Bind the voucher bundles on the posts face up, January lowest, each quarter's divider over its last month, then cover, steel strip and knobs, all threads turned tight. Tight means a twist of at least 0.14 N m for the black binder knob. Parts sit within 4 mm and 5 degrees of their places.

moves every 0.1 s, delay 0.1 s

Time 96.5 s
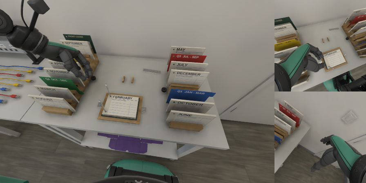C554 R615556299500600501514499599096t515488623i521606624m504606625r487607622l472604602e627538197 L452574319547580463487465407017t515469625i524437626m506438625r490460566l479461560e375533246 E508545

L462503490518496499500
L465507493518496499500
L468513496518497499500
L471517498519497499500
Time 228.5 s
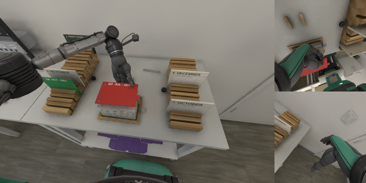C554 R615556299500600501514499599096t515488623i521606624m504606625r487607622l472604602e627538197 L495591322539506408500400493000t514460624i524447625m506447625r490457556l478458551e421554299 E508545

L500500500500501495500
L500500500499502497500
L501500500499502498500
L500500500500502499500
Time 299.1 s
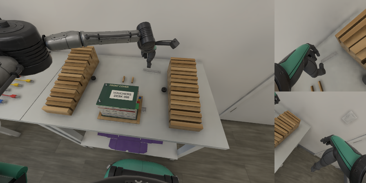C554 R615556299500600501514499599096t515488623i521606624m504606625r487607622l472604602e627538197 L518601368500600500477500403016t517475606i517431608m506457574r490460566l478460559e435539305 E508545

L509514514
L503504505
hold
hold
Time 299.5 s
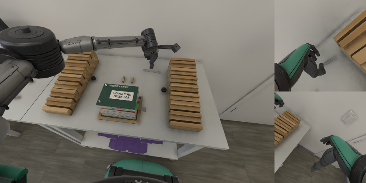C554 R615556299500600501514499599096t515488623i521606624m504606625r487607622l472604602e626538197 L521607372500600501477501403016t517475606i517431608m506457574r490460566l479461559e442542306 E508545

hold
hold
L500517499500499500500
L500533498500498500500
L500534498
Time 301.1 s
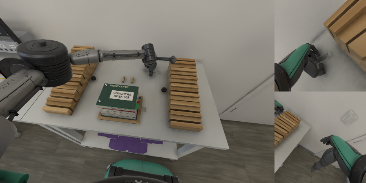C554 R615556299500600501514499599096t515488623i521606624m504606625r487607622l472604602e627538197 L521621372500600502479502402016t517475606i517431608m506457574r490460566l479461559e445549305 E508545

Lt500495500i500505500
hold
Li500505500
L499502500t501498500i501505500
hold
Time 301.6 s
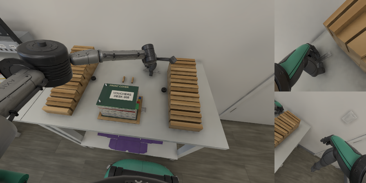C554 R615556299500600501514499599096t515488623i521606624m504606625r487607622l472604602e627538197 L521621372500600502479502402009t517470606i518436607m506457574r490460566l479461559e445550305 E508545

Lt500498501i500504501
Lt500497501i500504501
Lt500501500i499500500
Lt500499498i500502498m500500498r500500498l500499499
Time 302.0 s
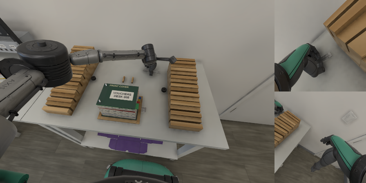C554 R615556299500600501514499599096t515488623i521606624m504606625r487607622l472604602e627538197 L521621372500600502479502402006t517469607i518440608m506457574r490460566l479461559e445549305 E508545

Lt501498498i501503498m500500497r500500497l500500497
Lt501497499i501504499m500500497r500500497
Lm500500497r500500497l501500497
Lm500500497r500500497
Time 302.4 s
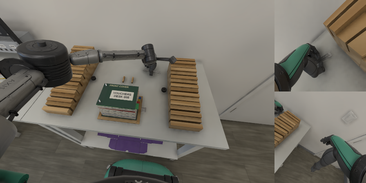C554 R615556299500600501514499599096t515488623i521606624m504606625r487607622l472604602e627538197 L521621372500600502479502402006t518469606i518439607m507457572r490460564l479461557e445550305 E508545

L500502500t500498499m500500497r500500497l501499498
hold
Lm500500497r500499497l500499498
hold
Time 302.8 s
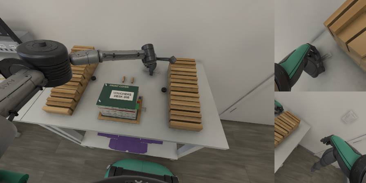C554 R615556299500600501514499599096t515488623i521606624m504606625r487607622l472604602e627538197 L521621372500600502479502402005t518468606i519439608m507457568r490460560l479460554e445550305 E508545

L500500500t500496498i501506498m500500497l500499498
L500497500i501506497m500499498r500499498
L500493500t500494497i501508497m500499498l500499499
L500490500l500499499
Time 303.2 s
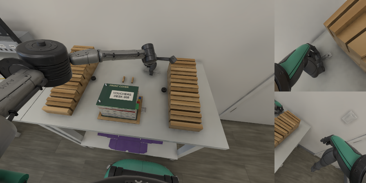C554 R615556299500600501514499599096t515488623i521606624m504606625r487607622l472604602e626538196 L521620372500600501479501402006t518468607i519440608m507456564r490459557l479459552e445549305 E508545

L500480500500503500500m500499499r500499499
L500465499500508500500m500499499
L500454500500513500500r499499499
L500452499500517501500e485476501
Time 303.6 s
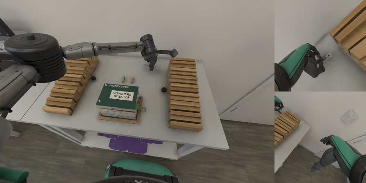C554 R615556299500600501514499599096t515488623i521606624m504606625r487607622l472604602e626538196 L521609372500600502472502404006t518468607i518440609m507455563r490458556l478458551e442546305 E508545

L497454496500519500500e482477500
L492456491499520500500
L484466483499520500500
L476479474499520500500
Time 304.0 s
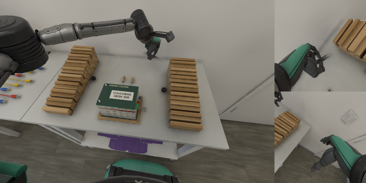C554 R615556299500600501514499599096t515488623i521606624m504606625r487607622l472604602e626538196 L519590369500600502447502415006t518468607i518440609m507455563r490457556l478458551e434537305 E508545

L470490468499520500500
L468496466499520500500
L468498465499520500500
L468500465499520501500e462500479
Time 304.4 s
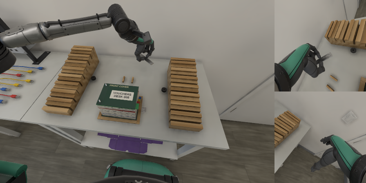C554 R615556299500600501514499599096t515488623i521606624m504606625r487607622l472604602e627538197 L507586356500600502425502434006t518468607i518440609m507455563r490457556l478458551e417536300 E508545

L468499465498520501500e465499478
L468499465498519500500e467501476
L468500464498519500500
L468499465499520500500
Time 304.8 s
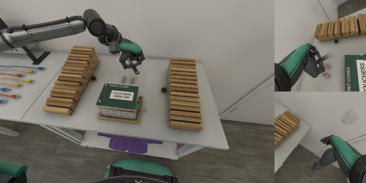C554 R615556299500600501514499599096t515488623i521606624m504606625r487607622l472604602e626538197 L494586342500600502409501458006t518468607i518440609m507455563r490457556l478458551e401536290 E508545

L468500465499520501500
L468499465498520501500
L468499465498520501500
L468499465498520500500
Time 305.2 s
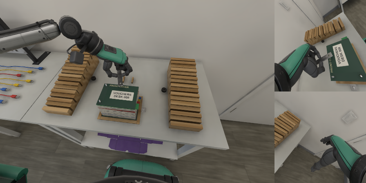C554 R615556299500600501514499599096t515488623i521606624m504606625r487607622l472604602e627538197 L481585328500600502401500485006t518468607i518440609m507455563r490457556l478458551e390537279 E508545

L470500467498519500500
L473500471499517501500
L481500480499512501500
L491500490
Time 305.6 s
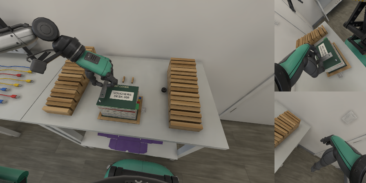C554 R615556299500600501514499599096t515488623i521606624m504606625r487607622l472604602e627538197 L469585315500600502401500511006t518468607i518440609m507455563r490457556l478458551e382537268 E508545

hold
hold
hold
hold
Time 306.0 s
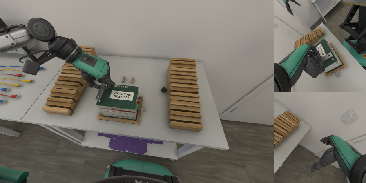C554 R615556299500600501514499599096t515488623i521606624m504606625r487607622l472604602e626538196 L468585313500600501401500513006t518468607i518440609m507455563r490457556l478458551e381537265 E508545

L498504501497500500500
L496508502494499499500
L495510502493499499500
L496510502494499500500
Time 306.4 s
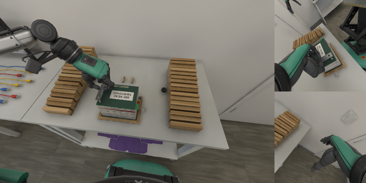C554 R615556299500600501514499599096t515488623i521606624m504606625r487607622l472604602e626538197 L467587314501600496401501512006t518468607i518440609m507455563r490457556l478458551e381538266 E508545

L498509501497499500500
L499507500
L500504500
L500501500
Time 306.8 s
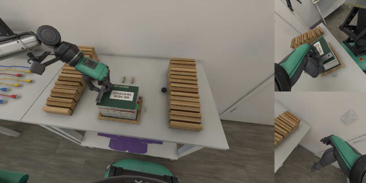C554 R615556299500600501514499599096t515488623i521606624m504606625r487607622l472604602e627538197 L466591314501600492401502511006t518468607i518440609m507455563r490457556l478458551e382539267 E508545

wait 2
L500500500
L500502500
L500504500
L500505500
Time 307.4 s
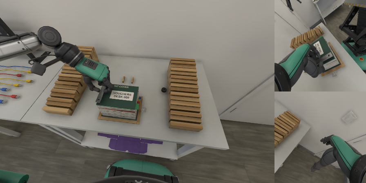C554 R615556299500600501514499599096t515488623i521606624m504606625r487607622l472604602e627538197 L466591314501600492401502511006t518468607i518440609m507455563r490457556l478458551e382539267 E508545

L500505500
L500504500
L500504500
L500504499
